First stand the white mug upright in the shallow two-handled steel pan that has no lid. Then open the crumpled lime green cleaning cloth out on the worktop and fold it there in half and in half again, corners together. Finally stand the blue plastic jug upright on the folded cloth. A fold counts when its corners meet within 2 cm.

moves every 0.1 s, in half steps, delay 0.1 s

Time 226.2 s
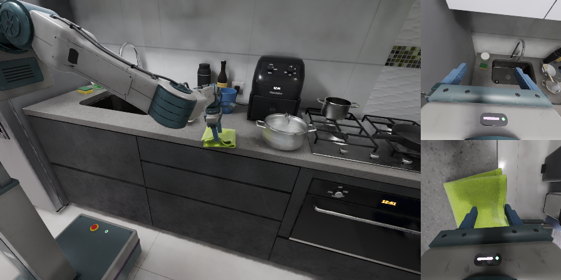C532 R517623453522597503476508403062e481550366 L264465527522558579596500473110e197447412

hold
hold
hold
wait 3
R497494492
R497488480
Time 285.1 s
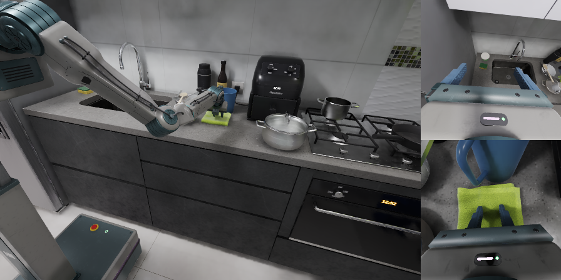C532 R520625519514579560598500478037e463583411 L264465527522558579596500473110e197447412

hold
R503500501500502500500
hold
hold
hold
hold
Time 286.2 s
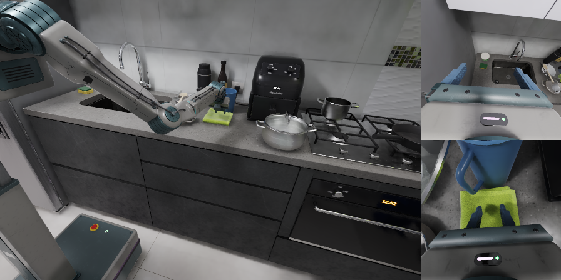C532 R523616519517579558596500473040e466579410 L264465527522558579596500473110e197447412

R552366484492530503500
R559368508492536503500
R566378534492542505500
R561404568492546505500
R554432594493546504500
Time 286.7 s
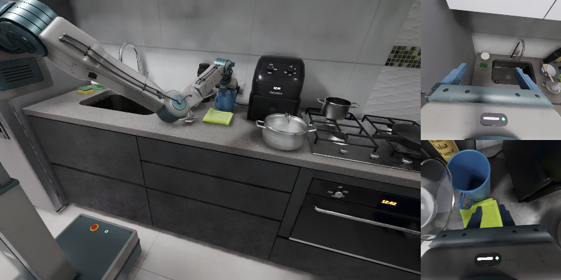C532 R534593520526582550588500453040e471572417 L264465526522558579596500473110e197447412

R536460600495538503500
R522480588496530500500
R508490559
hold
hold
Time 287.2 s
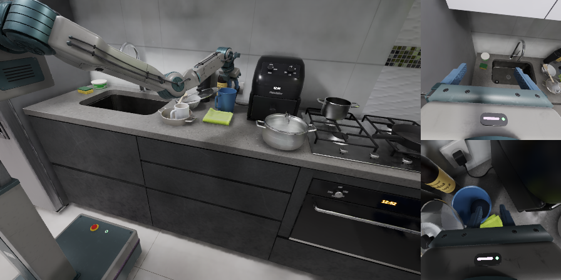C532 R540587536535585540576500435040e466561444 L264466527522558579596500473110e197447412

R500496500500502500500
hold
hold
hold
R497498499
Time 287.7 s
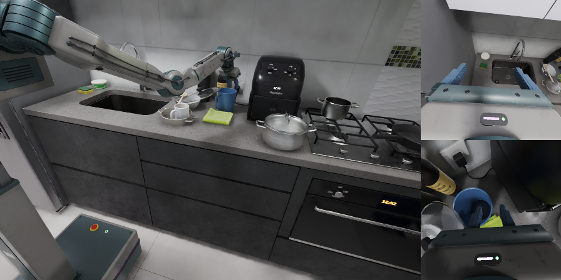C532 R541587537535585540575500434040e465560447 L264465526522558579596500473110e197447412

hold
R502506499
R507524503
R511542507
R511554510
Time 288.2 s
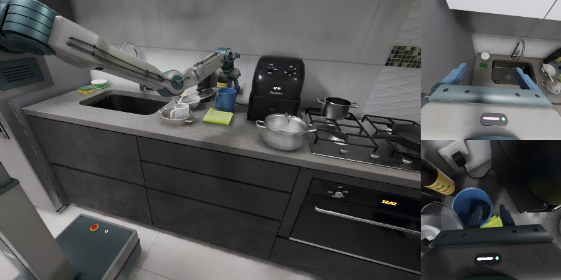C532 R541589537535585540575500434040e465560447 L264465526522558579596500473110e197447412

R511556510
R508550509
R507544507
R506540506
R505532504
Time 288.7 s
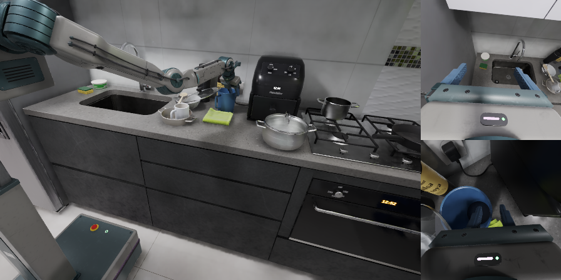C532 R543600539535585539575500434040e463558450 L264465527522558579596500473110e197447412

hold
hold
hold
R499498498
R499498498500500500460
hold
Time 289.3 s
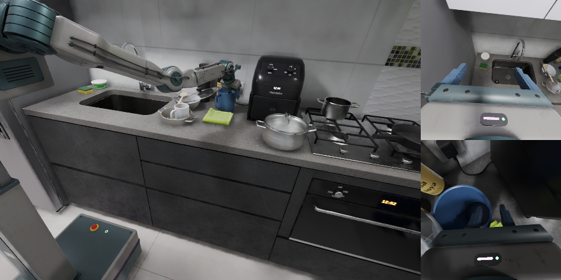C532 R544604540535585540575499434040e463557452 L264465527522558579596500473110e197447412

hold
hold
R498496497
hold
hold
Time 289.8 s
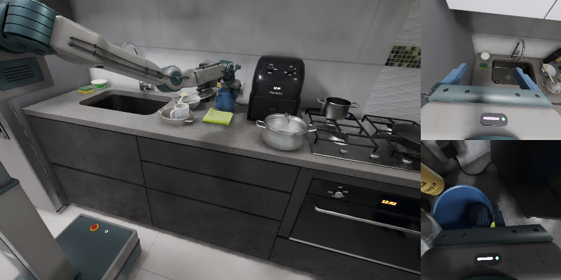C532 R544604540535585540575500434008e463557452 L264465527522558579596500473110e197447412

hold
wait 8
R498490497
R498484497501498497500
R496478498
R494474499500500496500
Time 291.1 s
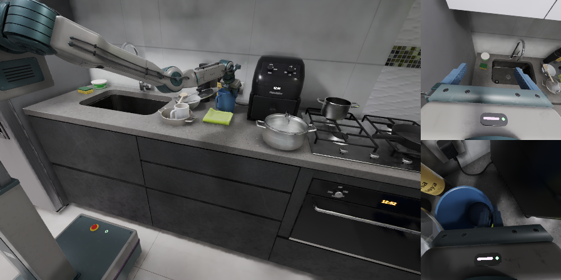C532 R544603540535585540575499434008e463557452 L264465527522558579596500473110e197447412

hold
R494484499
hold
hold
R496492498501498502500
hold
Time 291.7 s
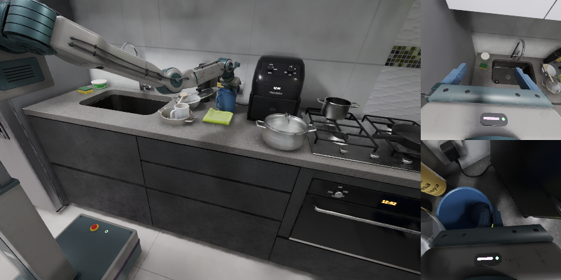C532 R544601540537584539575497434007e463558451 L264465527522558579596500473110e197447412

hold
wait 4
R496492498
hold
hold
hold
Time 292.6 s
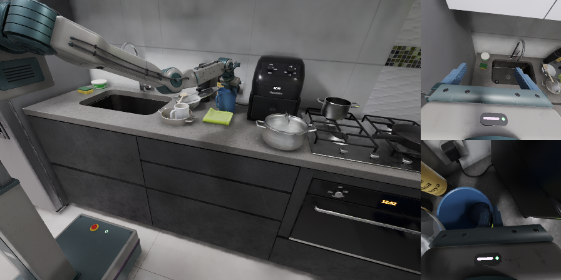C532 R544600540537584539576497435007e463558451 L264465527522558579596500473110e197447412

R493488497
R492480498
R490474499
R490472499501500502500
R488472500
R490474499
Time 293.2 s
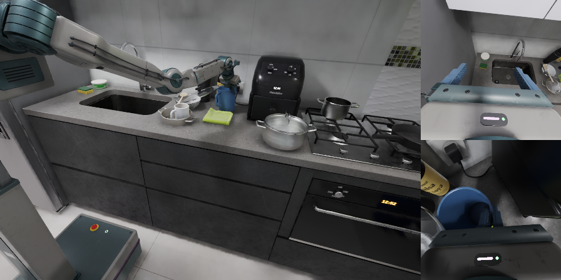C532 R543598540537584539575498434007e463559451 L264465527522558579596500473110e197447412

R492480498
R494486499
hold
hold
hold
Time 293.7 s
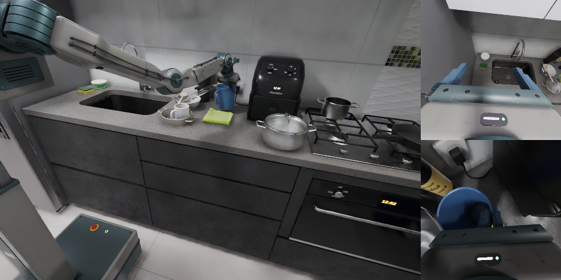C532 R542595541537584539575498434007e463559451 L264465527522558579596500473110e197447412

R495494492503506501500
R492494486503512501500
R490494480503518501500
R489494479503520501500
R491496478503520501500
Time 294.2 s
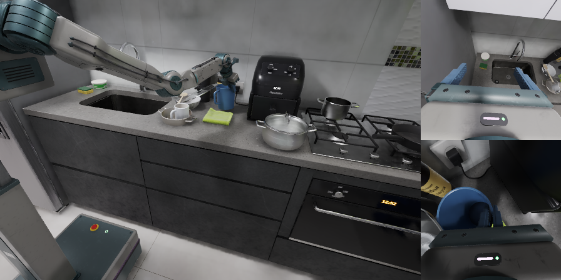C532 R541595539539584538571498430007e462561449 L264465527522558579596500473110e197447412

R489496479504520500500
R489494479504520500500
R491494478504520500500
R492494479503520501500
R491496478503520501500
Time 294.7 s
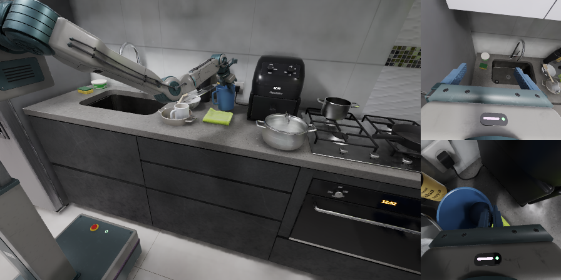C532 R539595535545583533559499420007e461566445 L264465527522558579596500473110e197447412

R490494480503518501500
R490496480503518501500
R493496485503512501500
hold
R497494495
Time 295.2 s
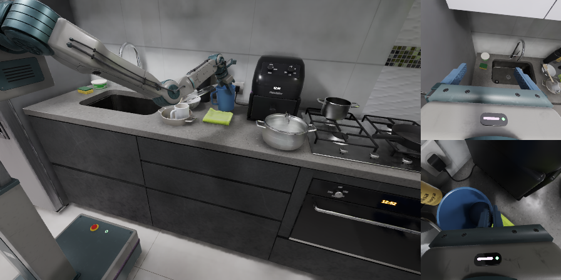C532 R538595532549583529551500414007e461569444 L264465527522558579596500473110e197447412

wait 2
R495494492503506501500
R490494485503512501500
R487496480504518500500
R483496477504520500500
R483496477504522500500
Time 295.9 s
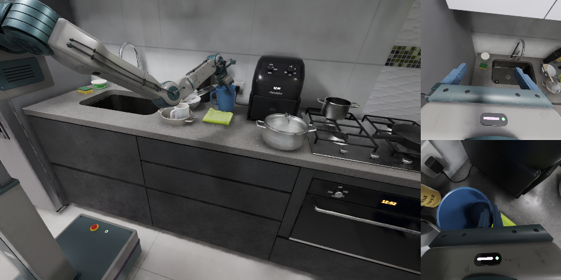C532 R538595530550582527546501411007e460570442 L264465527522558579596500473110e197447412

R482494476504522500500
R482496476503522501500
R483496477504522500500
R483496477503522501500
R483496477504522500500
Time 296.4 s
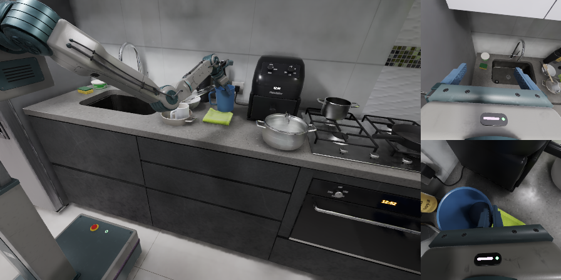C532 R535595526554581520532502405007e459574440 L264465527522558579596500473110e197447412

R482496478503520501500
R482496478504520500500
R483496480504520500500
R484496482504518500500
R489496486503514501500
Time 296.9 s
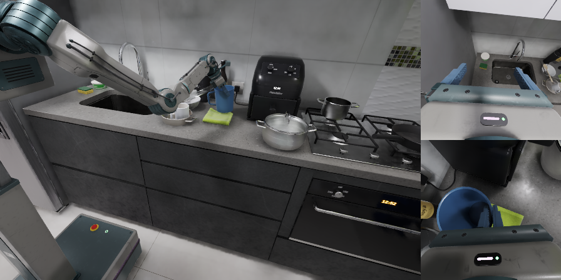C532 R532595522557581514518504402007e457576439 L264465527522558579596500473110e197447412

R492496491
hold
hold
hold
R494496494502502499500
R492496491502506499500
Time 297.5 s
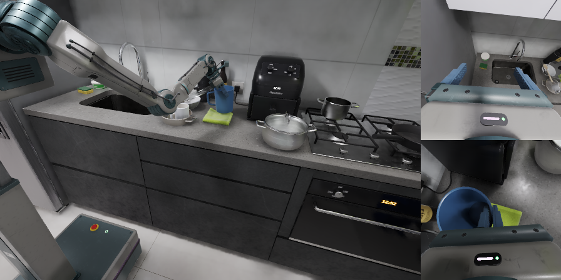C532 R531596521558581511512505401007e457577439 L264465527522558579596500473110e197447412

R488496489503508501500
R487496487503508501500
R487496487503508501500
R487496487503510501500
R487496487503510501500
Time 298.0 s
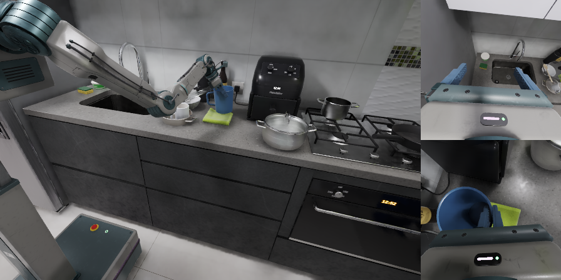C532 R529596519559580509507506400007e456578438 L264465527522558579596500473110e197447412

R487496487503510501500
R487496487502510499500
R487496487502510499500
R487496487503510501500
R487496487504510500500
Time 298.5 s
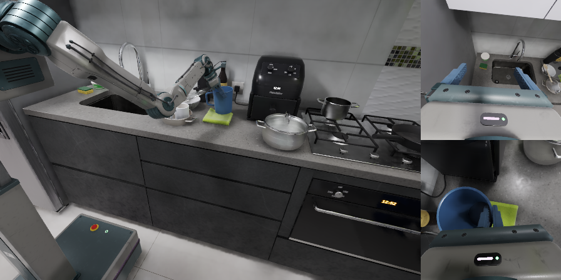C532 R527596516560580505499506400007e455580437 L264465527522558579596500473110e197447412

R487496487504510500500
R487496487503510501500
R487496487503510501500
R487496487503508501500
R489496490502506499500
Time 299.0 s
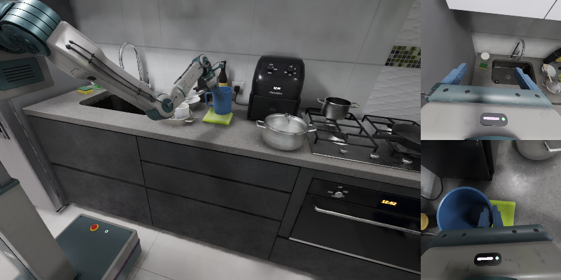C532 R525596514560580502492508401007e454581436 L264465527522558579596500473110e197447412

hold
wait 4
R499496498
hold
R497496499
R497496499
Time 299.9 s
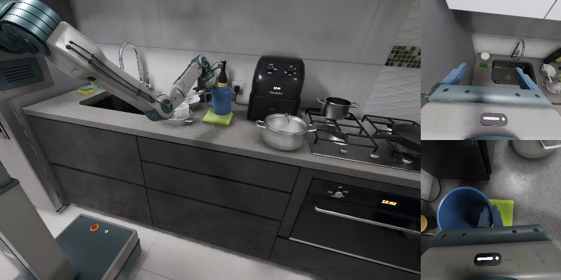C532 R524596513560580500490508401007e454581436 L264465527522558579596500473110e197447412

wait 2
R494494494501500502500
R491494489499500506500
R487492487497500507500
R487494487497500507500
R487494487498500508500
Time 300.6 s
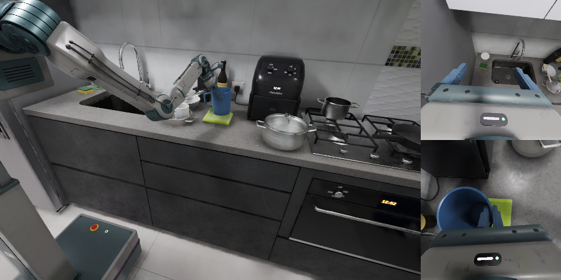C532 R523596512558581499490506401007e454581436 L264465527522558579596500473110e197447412

R488496489498500508500
hold
R494496494
hold
hold
hold
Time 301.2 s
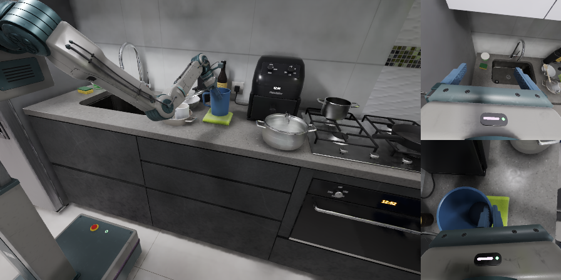C532 R521596511555584498489504401007e455581435 L264465527522558579596500473110e197447412

hold
R499500498503498501500
R501506497504498502500
R501510497
R501512497503500505500
R501512497
R500512496
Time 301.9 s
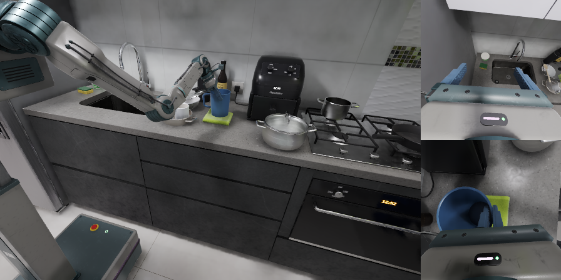C532 R522598511554584499490505401007e455581434 L264465527522558579596500473110e197447412

R500510496499498503500
hold
R498504497497498502500
R499504498496498500500
R499504498494498501500
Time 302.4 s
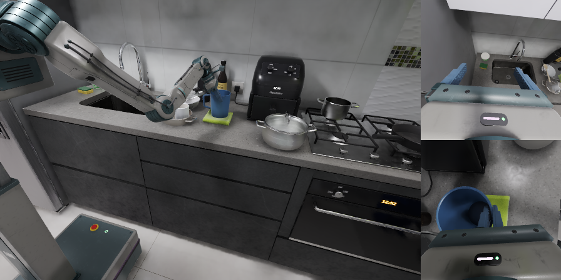C532 R522600510553585499490505401007e455581433 L264465526522558579596500473110e197447412

R501504497493498500500
R500502496493498500500
R500502496493498500500
hold
hold
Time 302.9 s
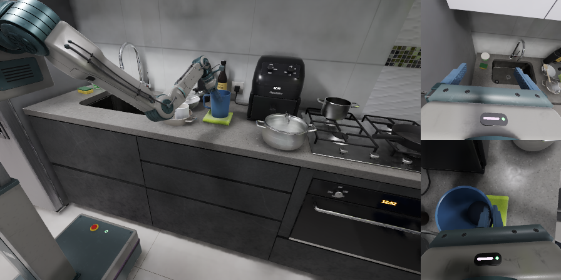C532 R522600510553585497491502400007e455581434 L264465527522558579596500473110e197447412

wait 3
R499502498
R499498498500498500500
R497496499
R497494499
hold
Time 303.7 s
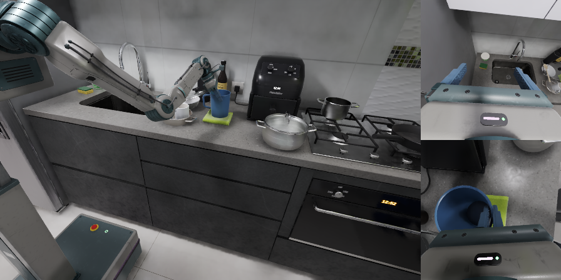C532 R522599510553585497492502400007e455581434 L264465527522558579596500473110e197447412

hold
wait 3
R498498497500500500528
hold
hold
hold
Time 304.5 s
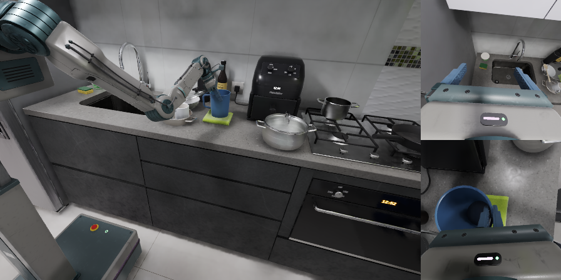C532 R522599510553584497492502400007e455581435 L264465527522558579596500473110e197447412

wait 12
R501498497
hold
hold
R497478499
R494456499
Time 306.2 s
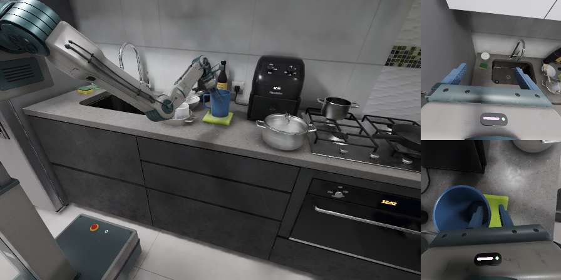C532 R522599510553585497492501400035e455581434 L264465527522558579596500473110e197447412

R493434500
R489426497
R489416490
R490406480
R493394459498498501500
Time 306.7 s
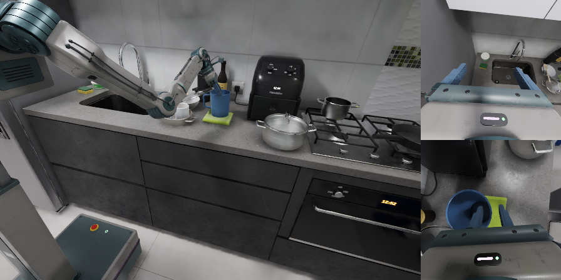C532 R520587510553585497492502400035e458577437 L264465527522558579596500473110e197447412

R497390438499496503500
R497398412499492506500
R499418397501486509500
R499448416
R499472446
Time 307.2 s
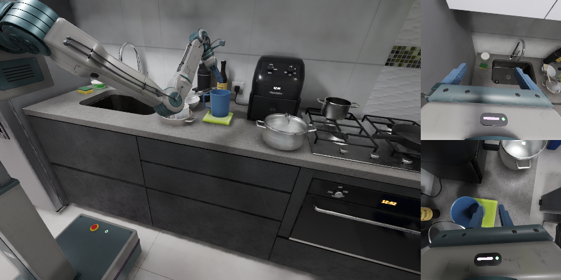C532 R520568496551586500497501400035e470571423 L264466527522558579596500473110e197447412

hold
hold
R498498501
hold
hold
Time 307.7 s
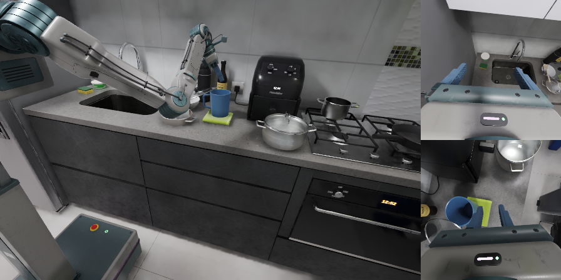C532 R519566492550587501499501400035e471569420 L264466527522558579596500473110e197447412

hold
hold
hold
hold
hold
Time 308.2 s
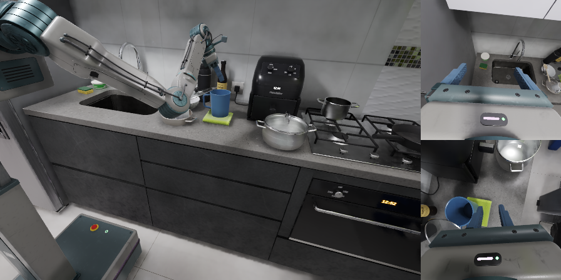C532 R520566492550587501499501400035e471569420 L264465526522558579596500473110e197447412

hold
hold
hold
hold
hold
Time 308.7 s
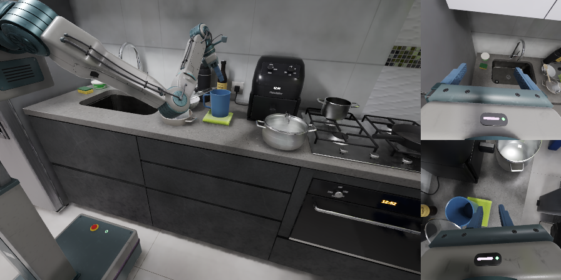C532 R520566492550587501499501400035e471569420 L264465527522558579596500473110e197447412

R499498498
hold
hold
hold
hold
